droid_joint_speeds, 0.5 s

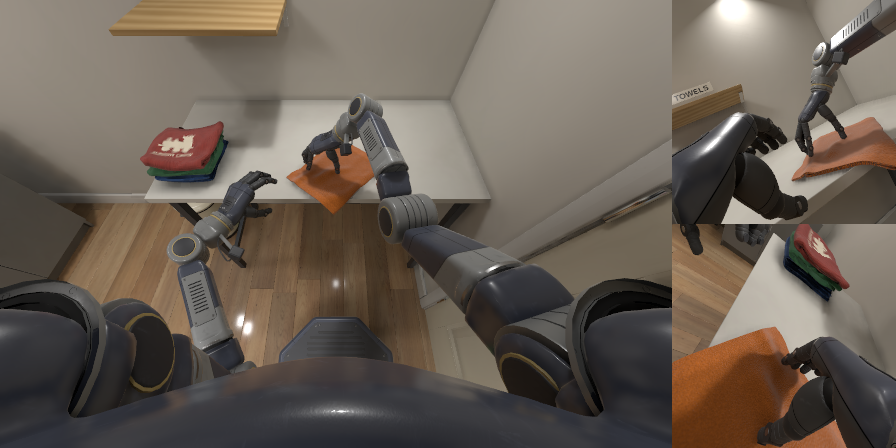R joints -16 63 6 30 30 -77 -68, 633 44 33, 0 1 -100, 22 98 1, 85, tips 15 -3 125, 21 95 127, 4 97 125, -12 98 121, -28 98 106. L joints 23 -7 4 106 81 -59 -67, 479 184 82, 59 -48 -64, -64 21 -74, 70, tips 15 -4 124, 21 -89 125, 4 -89 125, -13 -90 121, -28 -91 109. Torso joints 520. Base. Head 0 60. Camera 100 1 584, 50 0 -87, 0 -100 0

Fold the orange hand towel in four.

[-0.01, -0.26, 0.00, 0.57, -0.19, 0.00, 0.59, 0.11, -0.001, -0.002, -0.002, -0.001, 0.000, 0.000, 0.001, 0.000, -0.001, 0.000, 0.002, 0.000, 0.000, 0.002, 0.000, 0.00, 0.00, 0.00, 0.00, 0.00, 0.00, 0.00, 0.27, 0.000, 0.000, 0.000, 0.000, 0.000, 0.000, 0.000, 0.000, 0.000, 0.000, 0.000, 0.000, 0.000, 0.000, 0.000, 0.000, 0.000, 0.000, 0.000, 0.00, 0.00]
